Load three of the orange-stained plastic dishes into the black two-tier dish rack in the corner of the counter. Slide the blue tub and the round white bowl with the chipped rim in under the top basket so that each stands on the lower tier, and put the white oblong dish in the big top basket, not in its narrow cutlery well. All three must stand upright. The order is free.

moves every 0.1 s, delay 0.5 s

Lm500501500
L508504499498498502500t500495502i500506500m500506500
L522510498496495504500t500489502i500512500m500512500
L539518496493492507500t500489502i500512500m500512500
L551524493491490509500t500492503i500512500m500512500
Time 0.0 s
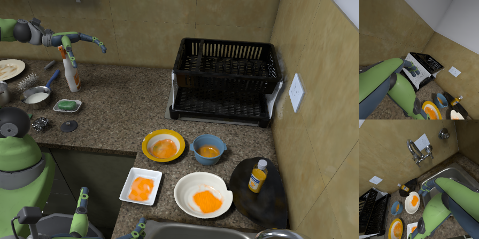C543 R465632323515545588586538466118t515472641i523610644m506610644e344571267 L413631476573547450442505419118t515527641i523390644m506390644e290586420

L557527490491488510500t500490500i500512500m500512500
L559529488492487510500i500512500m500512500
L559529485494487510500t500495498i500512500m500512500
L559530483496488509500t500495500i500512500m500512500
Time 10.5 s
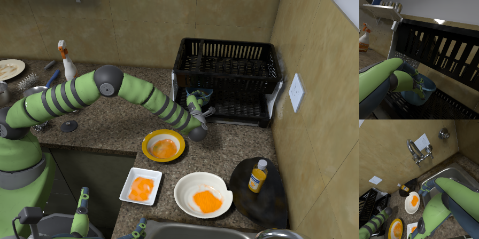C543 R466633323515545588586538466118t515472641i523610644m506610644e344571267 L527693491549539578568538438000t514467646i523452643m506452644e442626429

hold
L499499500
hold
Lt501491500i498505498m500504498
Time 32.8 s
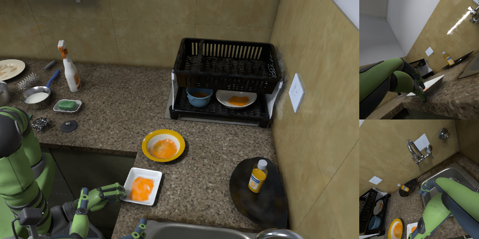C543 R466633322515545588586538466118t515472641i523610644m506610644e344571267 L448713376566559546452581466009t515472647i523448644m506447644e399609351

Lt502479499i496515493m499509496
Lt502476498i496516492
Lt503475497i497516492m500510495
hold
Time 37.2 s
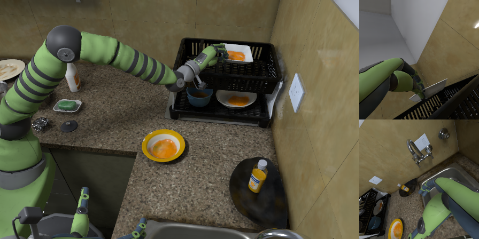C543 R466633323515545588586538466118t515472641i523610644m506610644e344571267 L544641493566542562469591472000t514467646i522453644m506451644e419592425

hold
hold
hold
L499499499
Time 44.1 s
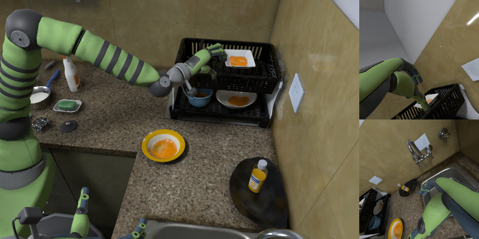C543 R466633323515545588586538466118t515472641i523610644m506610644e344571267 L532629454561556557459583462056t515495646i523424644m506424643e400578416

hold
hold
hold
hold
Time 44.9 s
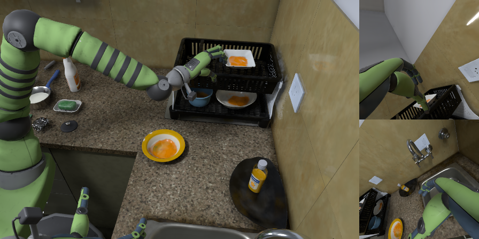C543 R466633323515545588586538466118t515472641i523610644m506610644e344571267 L532629452561556557459583462056t515495646i523424644m506424643e400578416

hold
hold
hold
hold
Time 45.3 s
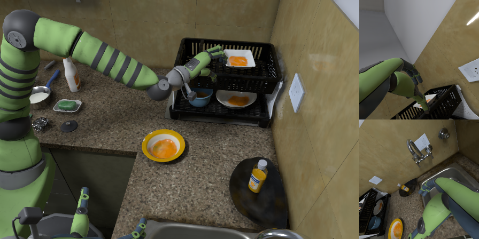C543 R466633323515545588586538466118t515472641i523610644m506610644e344571267 L532629452561556557459583462056t515495646i523424644m506424643e400578416

done
